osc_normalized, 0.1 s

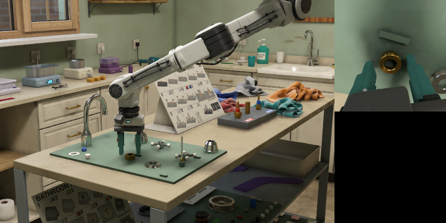R 823 251 38, 0 0 -100, -98 -19 0, 47. Base. Camera 272 1689 529, 27 -94 -23, -96 -28 0

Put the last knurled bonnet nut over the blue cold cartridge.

[0.000, -0.005, -0.028, 0.000, 0.000, 0.000, -0.01, 0.000, 0.000, 0.000]
